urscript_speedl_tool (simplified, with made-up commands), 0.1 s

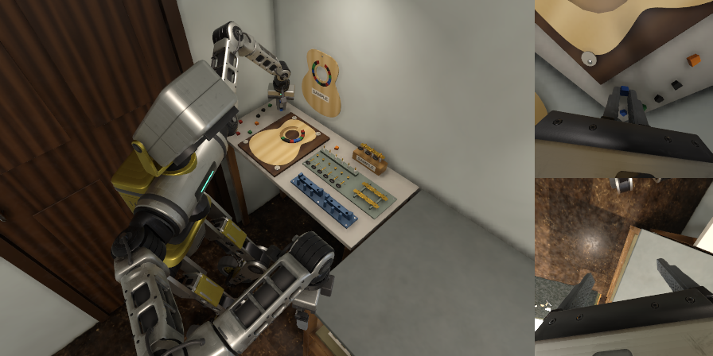R 38 728 265, 0 100 0, 31 0 95, 110. L -7 912 1195, -4 98 19, -99 -6 14, 15. Base. Camera 950, -6 76 65, 100 8 0

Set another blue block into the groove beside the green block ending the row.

right: speedl(in_tool([0.000, 0.000, 0.000, 0.00, 0.00, 0.00]), a=5)
right: rq_move(0)
left: speedl(in_tool([0.144, 0.039, -0.040, -0.15, 0.15, -1.24]), a=5)
left: rq_move(255)
set_base([0.000, 0.000, 0.00])
